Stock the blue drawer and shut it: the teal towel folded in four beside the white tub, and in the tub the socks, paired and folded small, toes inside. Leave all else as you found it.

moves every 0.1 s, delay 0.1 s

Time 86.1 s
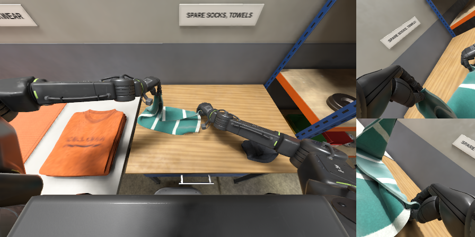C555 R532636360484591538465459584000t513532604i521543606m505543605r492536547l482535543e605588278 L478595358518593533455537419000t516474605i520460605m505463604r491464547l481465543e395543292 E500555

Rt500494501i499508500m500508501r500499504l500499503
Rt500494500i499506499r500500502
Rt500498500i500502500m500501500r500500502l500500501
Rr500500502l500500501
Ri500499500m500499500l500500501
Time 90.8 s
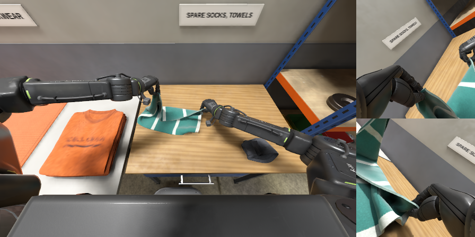C555 R537628360484591538465459584000t514532605i522540605m506540606r491536547l482535542e609582278 L476592356518593533455537419000t516474605i520460605m505463604r491464547l481465543e393542290 E500555

R506454488 L486479487
R505460490499497500500 L488482489
R504469492 L491486492
R503481495 L495491495
hold
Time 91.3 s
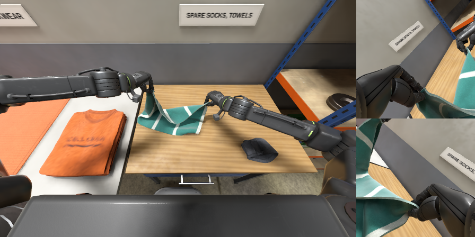C555 R539611356483591537462459583000t514532605i522540605m506540606r492536547l482535542e616572276 L471584352518593533455537419000t516474605i520460605m505463604r491464547l481465543e388537284 E500555

hold
hold
hold
hold
hold
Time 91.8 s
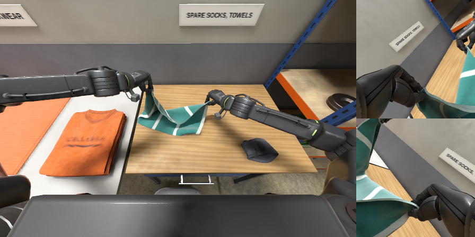C555 R539610355483591537461460583000t514532605i522540605m506540606r492536547l482535542e617571276 L471584352518593533455537419000t516474605i520460605m505463604r491464547l481465543e387536283 E500555

hold
hold
R502490496 L497495496
R505479492500499500500 L493489493
R509464488501498500500 L488481489501501499500
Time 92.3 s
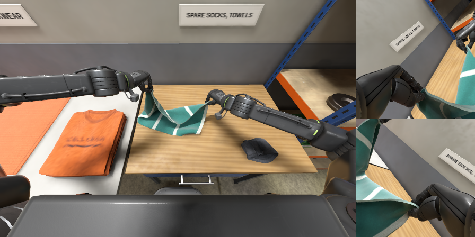C555 R539609355483591536461460583000t514532605i522540605m506540606r492536547l482535542e617570276 L471583352518593533455537419000t516474605i520460605m505463604r491464547l481465543e387536282 E500555

R512453484501497500500 L484475486502501499500
R514447482500497500500 L482472485502501499500
R515445481500497500500e515466482 L482471484
R515447481500497500500 L482472485501501499500
R516448481500497500500 L482474485501501499500
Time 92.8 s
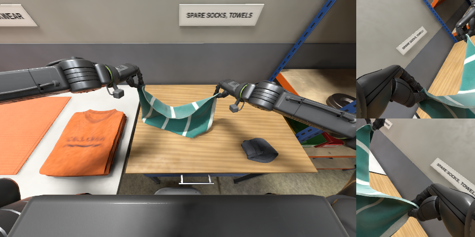C555 R544590349482591537459459581000t514532605i522540605m506540606r492536547l482535542e623559270 L464573347519592534455539420000t516474605i520460605m505463604r491464547l481465543e382534273 E500555

R518450481 L482476485
R520452481501498501500t501526488 L482477484501500499500
R521455481501497501500 L482479484501500499500
R521457482 L483481485
R518464484 L485485487
